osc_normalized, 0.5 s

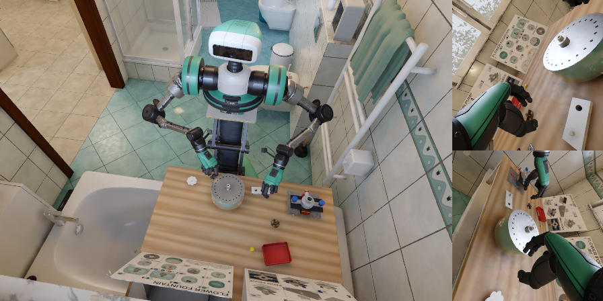R 400 -70 122, 27 -13 -95, 46 89 1, 38, tips 15 21 124, 24 73 125, 7 74 126, -10 40 66, -21 39 60. L 450 241 103, 31 13 -94, -83 52 -21, 36, tips 15 -21 125, 24 -72 126, 6 -72 126, -10 -40 66, -21 -39 60. Base. Camera 1046 75 1220, -59 -6 -81, -14 99 3

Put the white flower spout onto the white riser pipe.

[-0.070, -0.477, -0.365, -0.017, -0.011, -0.161, 0.21, 0.000, 0.000, 0.000, 0.000, 0.000, 0.000, 0.000, 0.000, 0.000, 0.000, 0.000, 0.000, 0.000, 0.000, 0.000, 0.000, 0.000, 0.000, 0.000, 0.000, 0.000, 0.24, 0.000, 0.000, 0.000, 0.000, 0.000, 0.000, 0.000, 0.000, 0.000, 0.000, 0.000, 0.000, 0.000, 0.000, 0.000, 0.000, 0.000, 0.000]
